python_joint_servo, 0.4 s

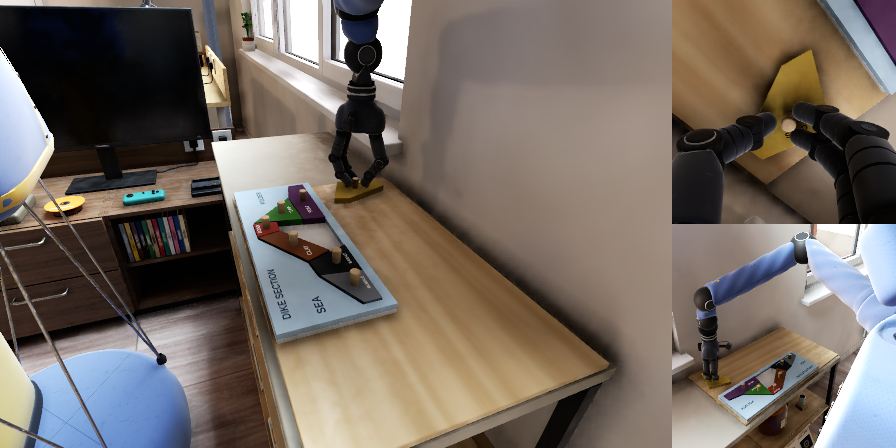R joints 105 26 -116 101 -69 9 35, 771 -104 51, 0 -1 -100, -62 79 0, 15, tips 0 -19 177, 15 18 178, -15 18 178. Torso joints 577. Camera 379 -801 388, 38 78 -50, 90 -43 1
arm.servo_j([1.832, 0.460, -2.031, 1.756, -1.202, 0.161, 0.609])
arm.gripper.move(0.015)
arm.move_thumb(0.000, -0.019, 0.177)
arm.move_index(0.015, 0.018, 0.178)
arm.move_middle(-0.015, 0.018, 0.178)
torso.move(0.577)

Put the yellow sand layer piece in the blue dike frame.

arm.gripper.move(0.001)
arm.move_thumb(0.000, -0.011, 0.177)
arm.move_index(0.015, 0.014, 0.178)
arm.move_middle(-0.015, 0.010, 0.178)
